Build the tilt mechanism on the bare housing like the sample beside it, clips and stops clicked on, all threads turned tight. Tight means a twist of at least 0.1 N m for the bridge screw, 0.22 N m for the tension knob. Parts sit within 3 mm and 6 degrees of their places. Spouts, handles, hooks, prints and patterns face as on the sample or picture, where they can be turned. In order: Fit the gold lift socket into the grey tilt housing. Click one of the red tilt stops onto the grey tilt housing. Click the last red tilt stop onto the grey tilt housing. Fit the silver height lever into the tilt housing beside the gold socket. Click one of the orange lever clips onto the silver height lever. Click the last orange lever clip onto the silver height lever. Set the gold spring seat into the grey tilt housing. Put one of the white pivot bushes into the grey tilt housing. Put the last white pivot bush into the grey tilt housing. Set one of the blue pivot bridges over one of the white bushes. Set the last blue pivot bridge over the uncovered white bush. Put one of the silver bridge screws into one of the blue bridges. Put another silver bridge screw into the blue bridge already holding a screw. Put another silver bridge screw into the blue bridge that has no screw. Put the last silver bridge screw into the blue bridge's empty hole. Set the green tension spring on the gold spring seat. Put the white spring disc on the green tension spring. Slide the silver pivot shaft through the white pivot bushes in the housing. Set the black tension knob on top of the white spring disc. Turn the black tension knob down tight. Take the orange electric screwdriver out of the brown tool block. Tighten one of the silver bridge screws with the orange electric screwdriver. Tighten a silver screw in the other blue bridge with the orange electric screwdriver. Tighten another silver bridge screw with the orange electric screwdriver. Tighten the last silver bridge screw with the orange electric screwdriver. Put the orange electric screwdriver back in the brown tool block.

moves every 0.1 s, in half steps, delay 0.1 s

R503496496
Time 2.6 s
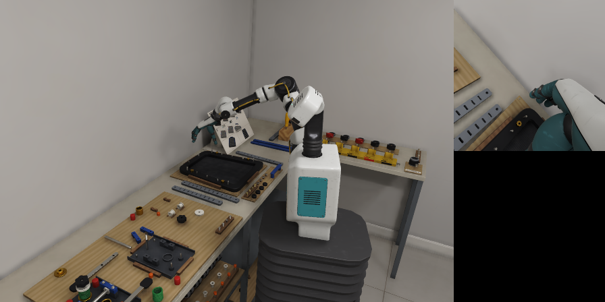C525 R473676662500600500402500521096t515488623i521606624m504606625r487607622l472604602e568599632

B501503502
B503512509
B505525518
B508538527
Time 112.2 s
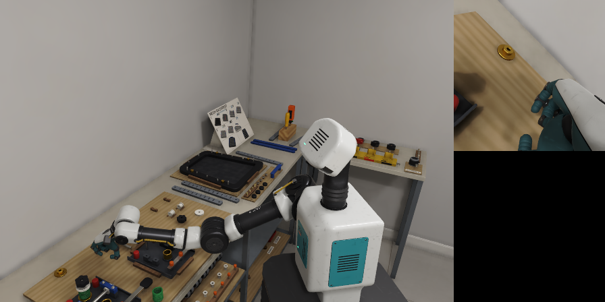C525 R390731505500600499405500531020t517522606i517572607m507543574r490540566l478539560e492688488

B532505501
B538506501
B542506501
B543506501
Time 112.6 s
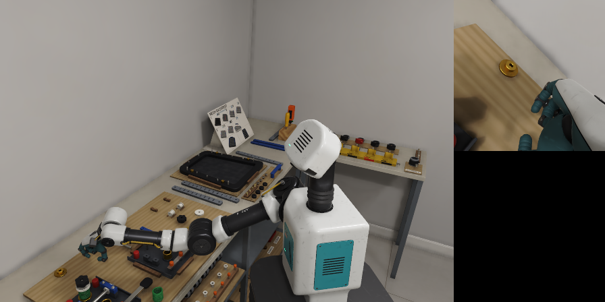C525 R377731502500600499405500531020t517522606i517572607m507543574r490540566l478539560e480688485

B543506501
B541506501
B535506501
B529505501
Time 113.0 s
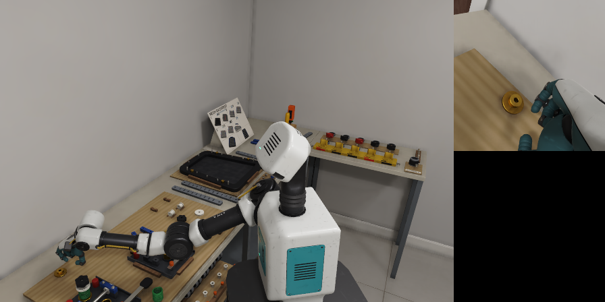C525 R359731496500600499405500530020t517522606i517572607m507543574r490540566l478539560e462688480

B521503500
R506494499 B512501500
hold
hold
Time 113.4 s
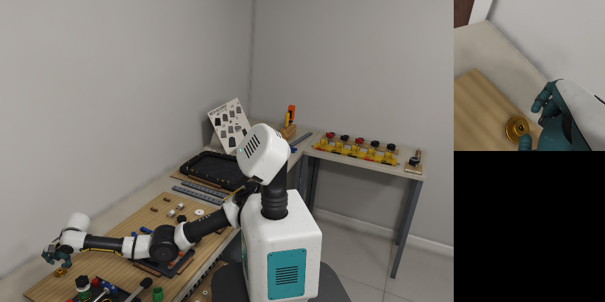C525 R350731493500600499405500530020t517522606i517572607m507543574r490540566l478539560e453689477

hold
hold
hold
hold
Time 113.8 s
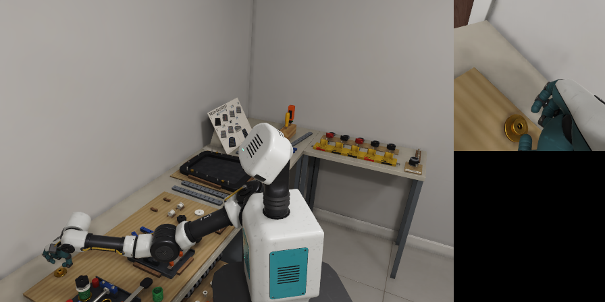C525 R350731494500600499405500530020t517522606i517572607m507543574r490540566l478539560e453689477

hold
hold
hold
R504506501
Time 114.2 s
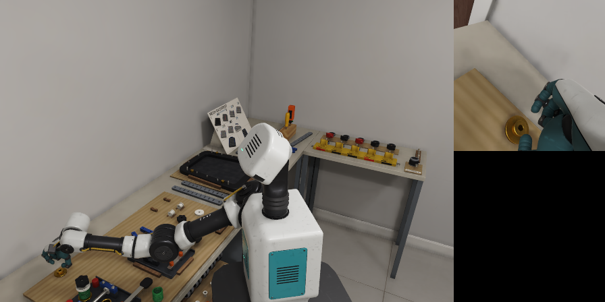C525 R350731493500600499405500530020t517522606i517572607m507543574r490540566l478539560e453689477

R502516500
R504524503502500500500
R504520503
R504512501
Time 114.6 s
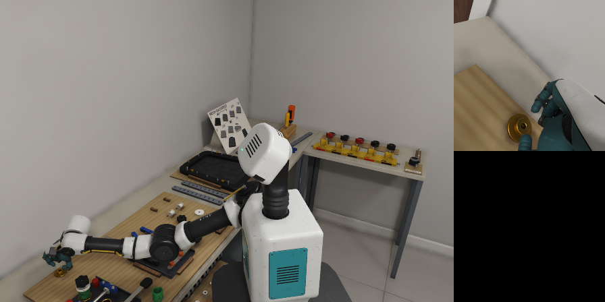C525 R350734494500600500405500530020t517522606i517572607m507543574r490540566l478539560e453689477

hold
hold
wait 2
R502502498500498500500t501505500i501495500
R502508498
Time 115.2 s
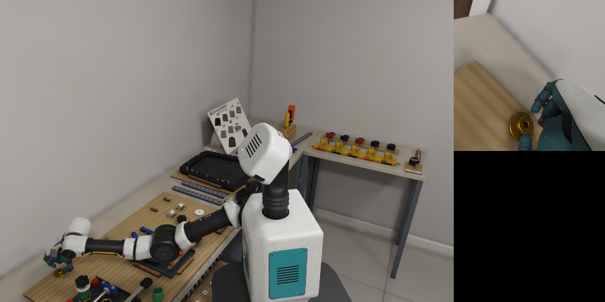C525 R350736494500600500405500530020t517522606i517572607m507543574r490540566l478539560e453689477

R502514498i500495500
R502512498i500495500
R502506498i501495500
R502500498t500501500i501495500
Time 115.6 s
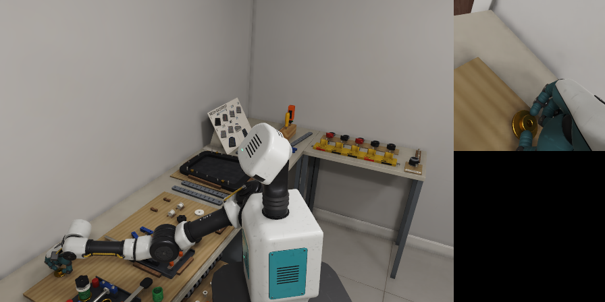C525 R350739494500600500404500529013t518527606i517566608m507543574r490540566l478539560e453689477

Rt500503500i500500501
Rt500501499i500499499
Rt500505498i501495497m500500497r500500498l500501498
Rt501508497i502490495r500500497l501500497
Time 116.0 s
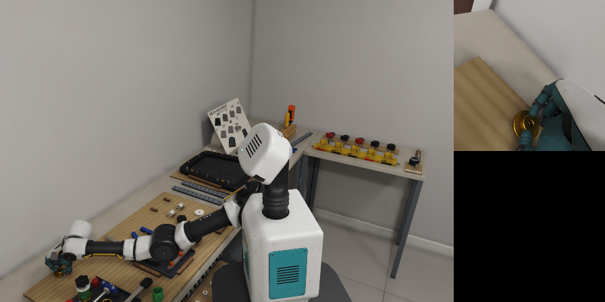C525 R350739494500600500404500530010t518528606i518564608m507543574r490540566l478539560e453689477

Rt501509497i502490495m500500497l501501497
R502494498t501510496i502488495m500500497r500500497l501501497
R505486495500498500500t500510496m500500497r500500497
R509476487500494500500m500500497l500500498
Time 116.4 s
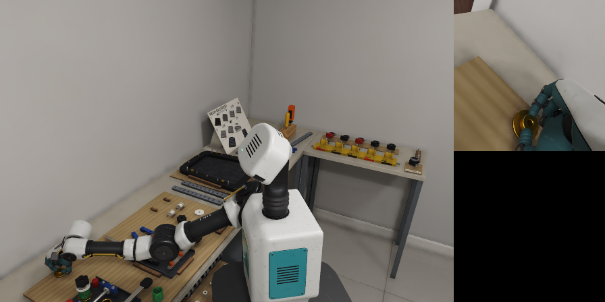C525 R350740494500600500404500530009t519530606i518563608m507544570r490540563l479540556e453689477

R518460469500486502500m500500497r500500497l500500498
R528448450500480502500
R540440428500476500500m500500497r500501497l500501498
R547438415500474500500
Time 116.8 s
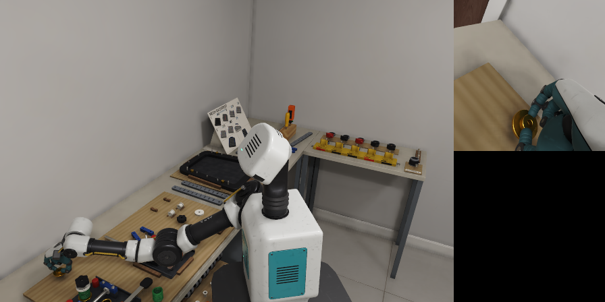C525 R352734489499600500402499522008t519530606i519563609m507544567r490540559l479540554e456694476

R548438407500472500500
R549438404500470498500m500501498r500501498l500501498
R551438404500470498500
R551442406500472498500
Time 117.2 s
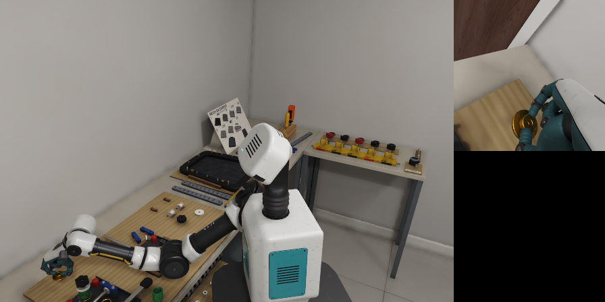C525 R360724475499600500400499507008t519530606i518563609m507544565r490541558l478541552e461699469

R547448413500472500500i502488493r499502499
R539458424500474500500
R529476446500480500500
R519490467498484498500
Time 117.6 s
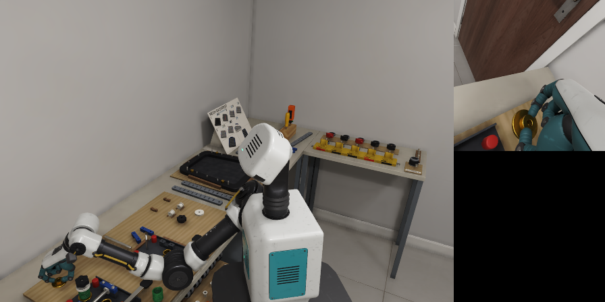C525 R370713457499600500401499486009t519530606i519563609m507545563r490543556l478542551e464701459

R509498485
hold
hold
hold
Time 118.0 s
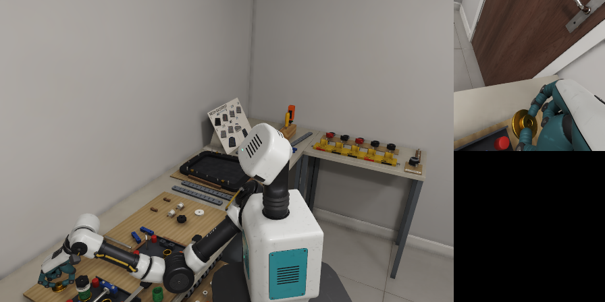C525 R372713452500600500402500479009t519530606i519563609m507545563r490543556l478542551e465701457

B499499500
B496496500
B492490500
B487485500
